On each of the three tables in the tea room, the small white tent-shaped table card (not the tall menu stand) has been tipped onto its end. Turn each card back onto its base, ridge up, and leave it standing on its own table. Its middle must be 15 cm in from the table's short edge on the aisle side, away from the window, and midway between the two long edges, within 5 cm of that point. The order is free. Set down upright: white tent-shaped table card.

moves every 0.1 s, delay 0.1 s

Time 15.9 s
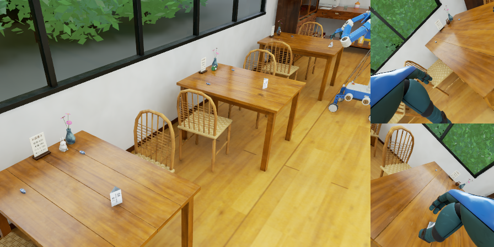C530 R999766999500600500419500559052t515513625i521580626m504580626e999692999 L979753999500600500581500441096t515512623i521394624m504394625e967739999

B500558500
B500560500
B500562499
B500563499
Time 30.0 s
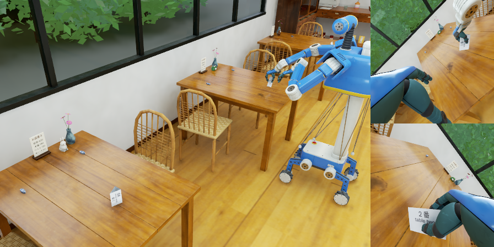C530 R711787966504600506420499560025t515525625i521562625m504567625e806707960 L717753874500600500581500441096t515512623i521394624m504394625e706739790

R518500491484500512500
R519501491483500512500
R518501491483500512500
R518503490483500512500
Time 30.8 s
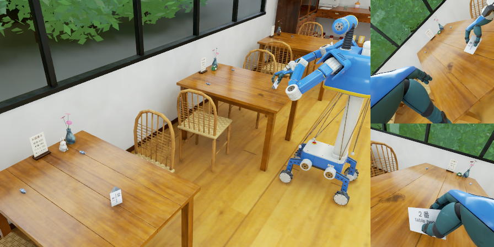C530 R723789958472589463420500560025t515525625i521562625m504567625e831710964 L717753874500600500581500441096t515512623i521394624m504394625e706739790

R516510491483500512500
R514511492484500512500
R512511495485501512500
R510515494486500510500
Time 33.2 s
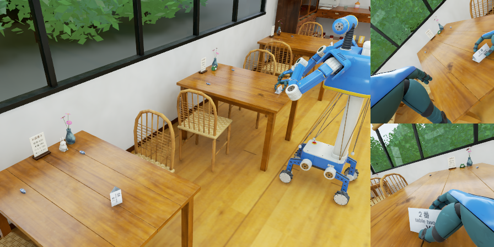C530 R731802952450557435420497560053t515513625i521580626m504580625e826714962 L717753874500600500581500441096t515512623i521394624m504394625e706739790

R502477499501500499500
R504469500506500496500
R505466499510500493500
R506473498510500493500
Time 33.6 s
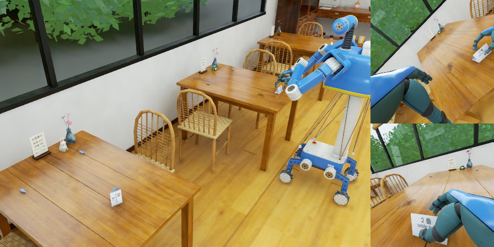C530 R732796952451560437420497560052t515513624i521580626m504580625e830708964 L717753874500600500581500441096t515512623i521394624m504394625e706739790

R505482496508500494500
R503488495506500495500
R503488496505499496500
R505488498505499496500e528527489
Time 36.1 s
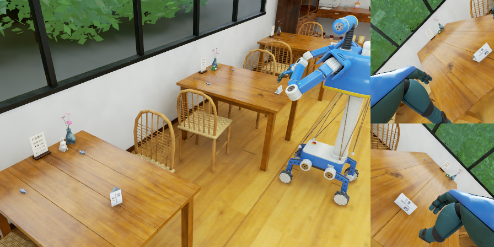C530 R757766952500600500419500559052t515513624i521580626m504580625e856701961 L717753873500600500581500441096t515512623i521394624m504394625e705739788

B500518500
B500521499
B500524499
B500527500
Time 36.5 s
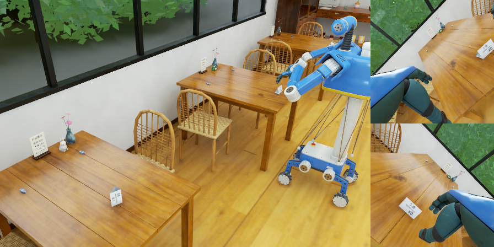C530 R752766946500600500419500559052t515513624i521580626m504580625e851701955 L712753866500600500580500441096t515512623i521394624m504394625e700739782

B500530500
B500533499
B500537499
B500540499
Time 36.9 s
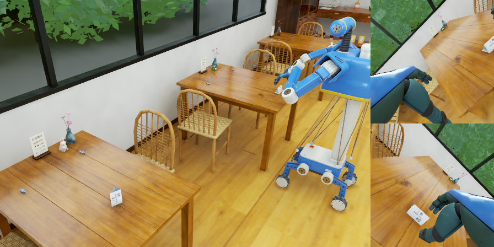C530 R745766935500600500420500559052t515513624i521580626m504580625e844701944 L704753856500600500580500441096t515512623i521394624m504394625e692739772

B501542499
B501545500
B500548500
B500551499
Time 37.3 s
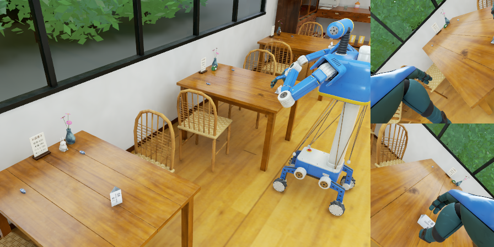C530 R734766921500600500420500560052t515513624i521580626m504580625e833701930 L693753842500600500580500440096t515512623i521394624m504394625e681739757

B500553499
B500555499
B500556499
B500559499
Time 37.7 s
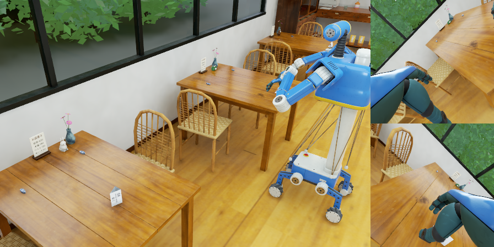C530 R720766902500600500420500560052t515513624i521580626m504580625e819701911 L679753823500600500580500440096t515512623i521394624m504394625e667739739

B500562499
B500564499
B501564499
B501566499
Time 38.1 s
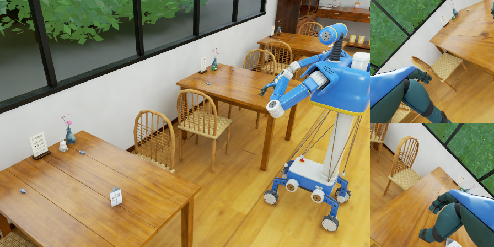C530 R705766881500600500420500560052t515513624i521580626m504580625e803701889 L663753802500600500580500440096t515512623i521394624m504394625e651739717

B500569499
B500569499
B500570499
B500572499
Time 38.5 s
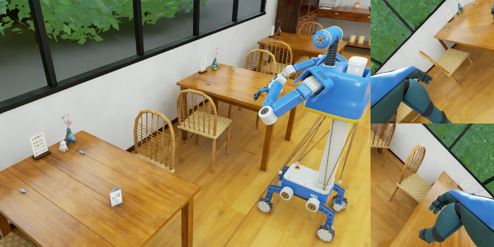C530 R687766857500600500420500560052t515513624i521580626m504580625e786701865 L645753778500600500580500440096t515512623i521394624m504394625e633739694

B500572499
B501574499
B501574499
B500574498
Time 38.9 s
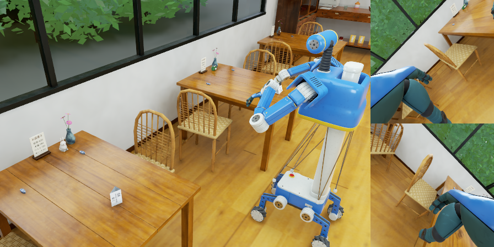C530 R668766832500600500420500560052t515513624i521580626m504580625e767701839 L626753753500600500580500439096t515512623i521394624m504394625e613739669

B500575498
B500576499
B500577499
B500575499
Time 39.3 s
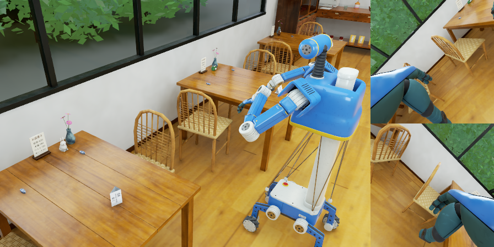C530 R648766806500600500421500561052t515513624i521580626m504580625e747701813 L606753727500600500579500439096t515512623i521394624m504394625e592739643

B501574499
B501575499
B500575499
B500573499
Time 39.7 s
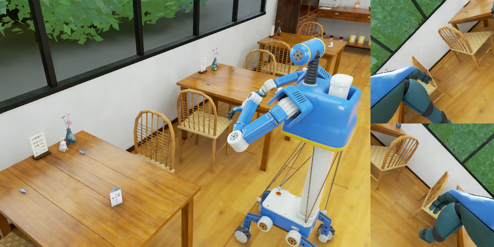C530 R628766780500600500421500561052t515513624i521580626m504580625e727701786 L585753701500600500579500439096t515512623i521394624m504394625e572739617

B500573499
B501572498
B501572498
B500570499
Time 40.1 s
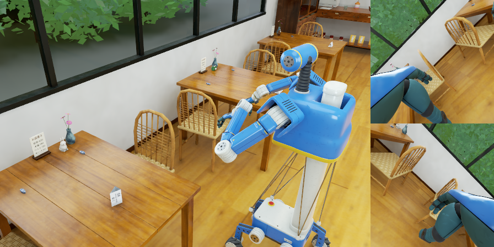C530 R608766754500600500421500561052t515513624i521580626m504580625e708701761 L566753676500600500579500438096t515512623i521394624m504394625e552739592

B500569499
B500567499
B500566499
B500564499
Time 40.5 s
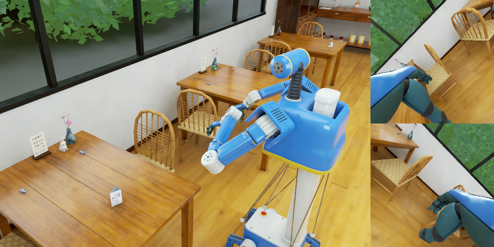C530 R590766730500600500421500562052t515513624i521580626m504580625e689701737 L547753652500600500579500438096t515512623i521394624m504394625e533739569

B500562499
B500560499
B501557499
B501555499
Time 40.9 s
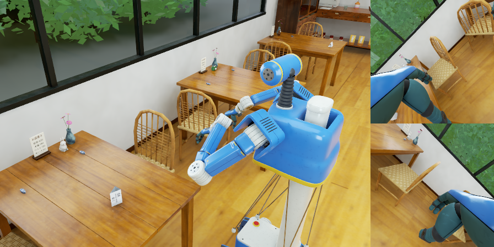C530 R573766709500600500422500562052t515513624i521580626m504580625e673701715 L530753631500600500578500438096t515512623i521394624m504394625e516739548

B500553499
B500551500
B500548500
B500545499
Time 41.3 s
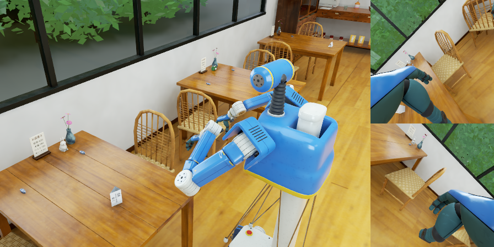C530 R558766691500600500422500562052t515513624i521580626m504580625e658701696 L515753613500600500578500438096t515512623i521394624m504394625e501739529

B500543499
B500539499
B500537499
B500534500
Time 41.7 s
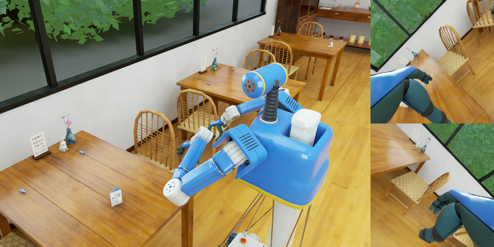C530 R547766676500600500422500562052t515513624i521580626m504580625e646701681 L503753598500600500578500438096t515512623i521394624m504394625e489739515

B500531500
B500528499
B500525499
B500522500
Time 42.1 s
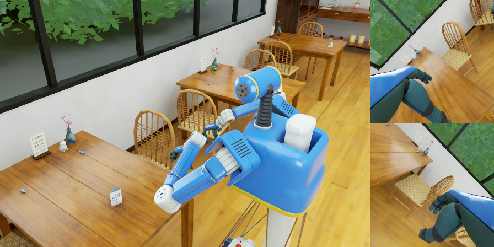C530 R538765665500600501422500562052t515513624i521580626m504580625e638701670 L494753587500600500578500437096t515512623i521394624m504394625e480739504

B500518500
B500515500
B500512500
B500509500
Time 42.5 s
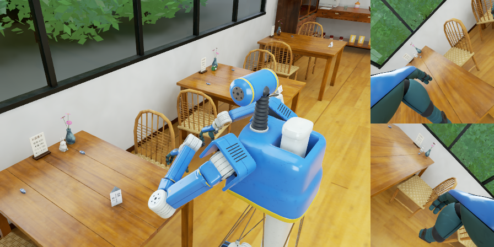C530 R533766658500600500422500562052t515513624i521580626m504580625e633701664 L489753581500600500578500437096t515512623i521394624m504394625e474739497

B500506500
hold
hold
hold
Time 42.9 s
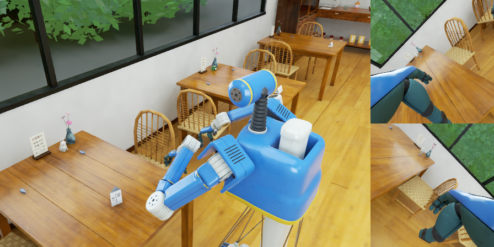C530 R531766656500600500422500562052t515513624i521580626m504580625e631701662 L487753578500600500578500437096t515512623i521394624m504394625e473739495

B500501500
B500504500
B500511500
B499520501
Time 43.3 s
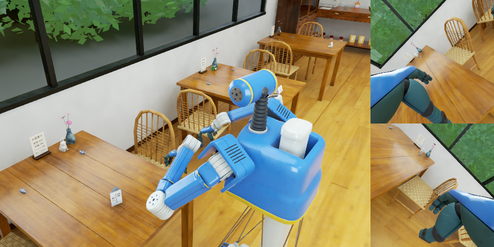C530 R531766656500600500422500562052t515513624i521580626m504580625e631701661 L488753579500600500578500437096t515512623i521394624m504394625e472739495

B499528501
B499536501
B499543502
B499548502
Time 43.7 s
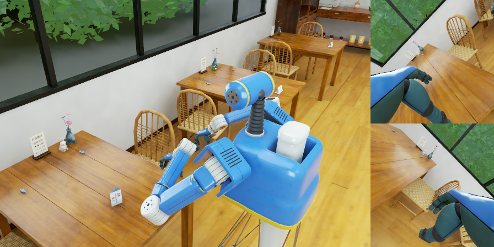C530 R524766647500600500422500562052t515513624i521580626m504580625e623701652 L481753569500600499578500438096t515512623i521394624m504394625e465739484

B499554502
B498559502
B498563502
B498566502
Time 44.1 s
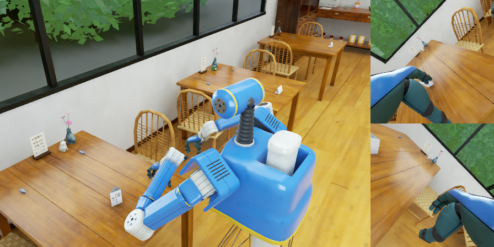C530 R509766628500600500421500562052t515513624i521580626m504580625e608701634 L466753550500600500579500438096t515512623i521394624m504394625e452739465

B498569503
B498570503
B498570503
B498570503
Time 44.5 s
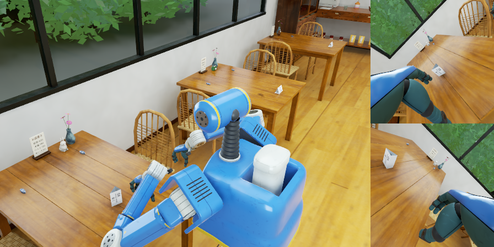C530 R490766603500600500421500561052t515513624i521580626m504580625e589701610 L448753524500600500579500439096t515512623i521394624m504394625e434739440

B498567502
B498565502
B499561502
B499556502
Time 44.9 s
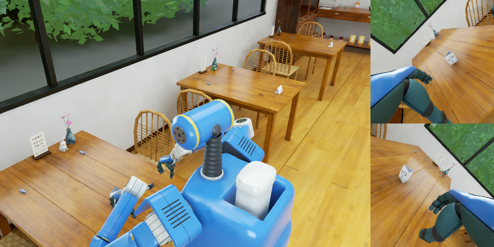C530 R471766578500600500420500561052t515513624i521580626m504580625e571701586 L430753499500600500579500439096t515512623i521394624m504394625e417739416

B499551502
B498547502
B499539502
B499531502
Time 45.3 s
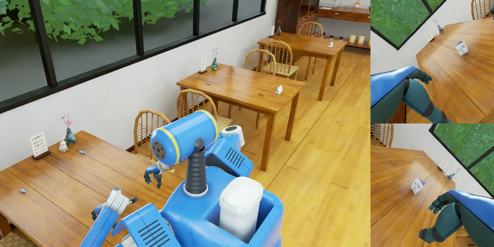C530 R457766559500600501420500560052t515513624i521580626m504580625e556701567 L415753480500600500580500440096t515512623i521394624m504394625e403739396

B499524501
B499517500
B500508500
hold
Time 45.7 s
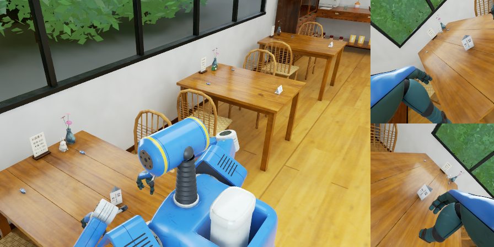C530 R450765549500600501420500560052t515513624i521580626m504580625e550700558 L409753470500600500580500440096t515512623i521394624m504394625e397739387

hold
hold
hold
hold
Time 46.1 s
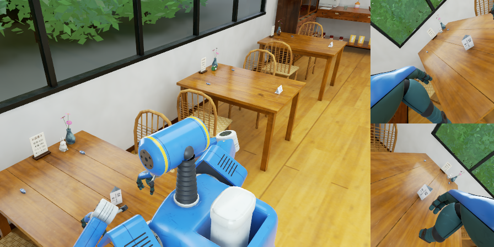C530 R450766550500600500420500560052t515513624i521580626m504580625e549700558 L409753471500600500580500440096t515512623i521394624m504394625e397739387

hold
hold
hold
R498499500
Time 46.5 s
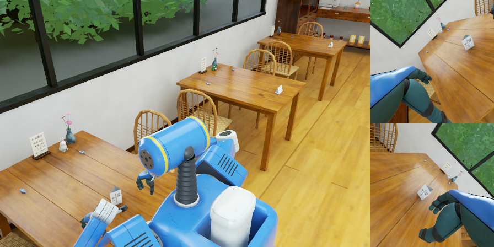C530 R450766549500600500420500560052t515513624i521580626m504580625e549701558 L409753470500600500580500440096t515512623i521394624m504394625e397739386

R487499502503500498500
R473500506505500496500
R460501509507500495500
R453503511508499494500
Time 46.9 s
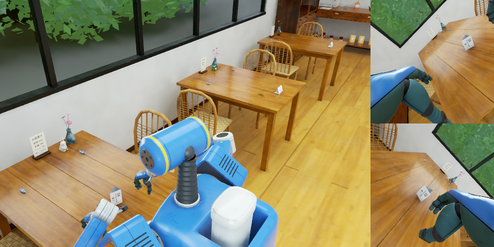C530 R445766551502600503420500560052t515513624i521580626m504580625e543704559 L409753470500600500580500440096t515512623i521394624m504394625e397739386

R450503511509499494500
R450503510509500494500
R450505510509500494500
R451506511510499494500
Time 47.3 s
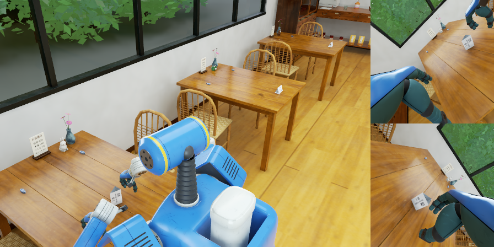C530 R426768556511598514420501559052t515513624i521580626m504580625e521711559 L409753470500600500580500440096t515512623i521394624m504394625e397739386

R452508511510499495500
R455509511509500495500
R461510509507500496500
R470509507506499497500
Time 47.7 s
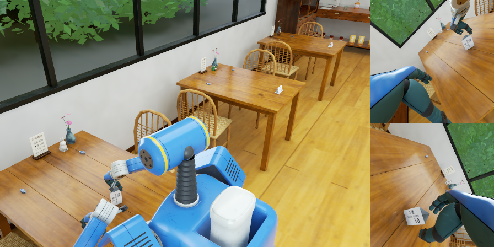C530 R407771562520595526419501559052t515513624i521580626m504580625e499714554 L409753470500600500580500440096t515512623i521394624m504394625e397739386

R484505504504499498500
R495501501
hold
hold
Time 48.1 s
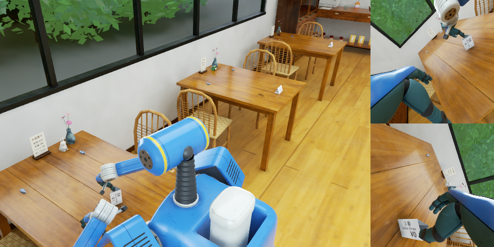C530 R399774564523592531419501558052t515513624i521580626m504580625e490714549 L409753470500600500580500440096t515512623i521394624m504394625e397739386

hold
R503513505504501498500
R506528509508501495500t500506500i500495500m500495500e490503493
R509540512511501493500e482500490
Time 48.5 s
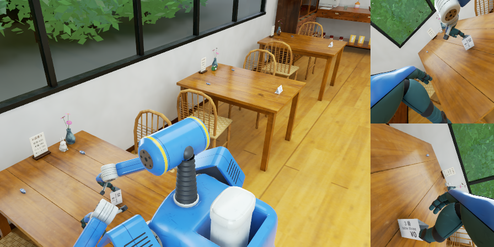C530 R399776565524591533419500559052t515513624i521580626m504580625e489715549 L409753470500600500580500440096t515512623i521394624m504394625e397739386

R509541513511501493500i500495500m500495500e479496488
R509534511508501494500t500504500i500496500m500496500e481497489
R507524508505500497500t500503500m500499500e487498492
R504512504502500499500t500504500i500495500m500496500e492498495
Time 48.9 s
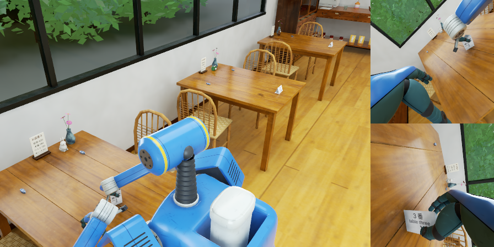C530 R403791570533583544420500560041t515519625i521575626m504575625e482714545 L409753470500600500580500440096t515512623i521394624m504394625e397739386

R502504501t500505500i500494500m500495500e494497497
Ri500494500
Rt500505500i500494500m500495500
Rt500500499i500494500m499500500
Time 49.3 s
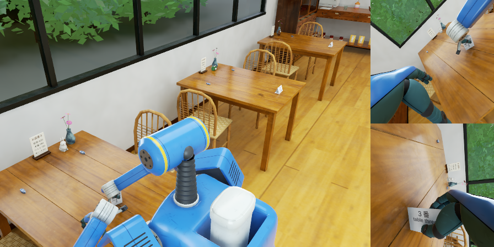C530 R404795571534582546420500560031t515523625i521568626m504570625e480713544 L409753470500600500580500440096t515512623i521394624m504394625e397740386

Ri500494500
Rt500499500i500494500
Rt500505499i500498499m500498499
Rt501509499i500498499m501497499
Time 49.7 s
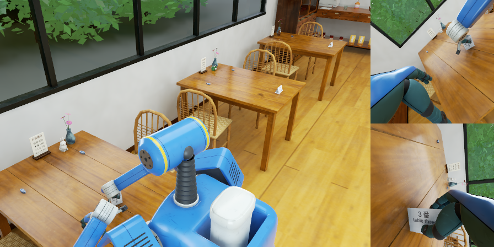C530 R404795571534582546420500560029t515522624i521562626m503570625e480713544 L409753470500600500580500440096t515512623i521394624m504394625e397740386

Rt501508499i500500499
Ri499498499
Rt500506499i499496499
Rt500507499i499495499m500497500
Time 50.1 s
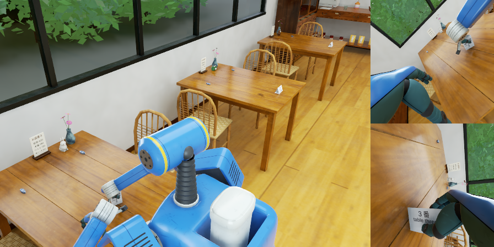C530 R404795571534582546420500560026t515525624i521564626m504569625e480713544 L409753470500600500580500440096t515512623i521394624m504394625e397740386

R503494499498500502500
R506486497494500504500t501508498i500494498m500497499
R510481496490500507500t501509498m500496499
R513482494486500510500i500494498
